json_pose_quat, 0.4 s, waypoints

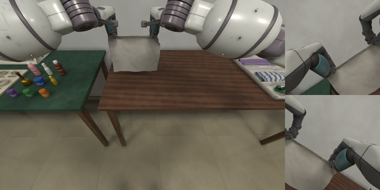R 846 -55 1106, 51 7 -86, 85 10 51, 0, tips 22 49 153, 31 63 155, 6 59 154. L 844 148 1108, 51 -5 -86, -85 9 -51, 0, tips 21 -46 153, 26 -61 154, 6 -58 153. Base. Head 0 49. Camera 233 1 1321, 66 0 -75, 0 -100 0
{"right": {"position": [0.846, -0.055, 1.106], "rotation": [0.173, 0.640, 0.721, 0.203], "gripper": 0.000, "thumb": [0.022, 0.049, 0.153], "index": [0.031, 0.063, 0.155], "middle": [0.006, 0.059, 0.154]}, "left": {"position": [0.844, 0.148, 1.108], "rotation": [0.179, -0.646, 0.715, -0.197], "gripper": 0.000, "thumb": [0.021, -0.046, 0.153], "index": [0.026, -0.061, 0.154], "middle": [0.006, -0.058, 0.153]}, "base": [0.000, 0.000, 0.000], "head": [0.003, 0.849]}

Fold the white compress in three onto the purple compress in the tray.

{"right": {"position": [0.846, -0.056, 1.106], "thumb": [0.022, 0.059, 0.150], "index": [0.030, 0.055, 0.152], "middle": [0.007, 0.056, 0.153]}, "left": {"thumb": [0.024, -0.069, 0.145], "index": [0.029, -0.044, 0.147], "middle": [0.006, -0.053, 0.151]}, "base": [0.000, -0.030, 0.000], "head": [0.004, 0.848]}
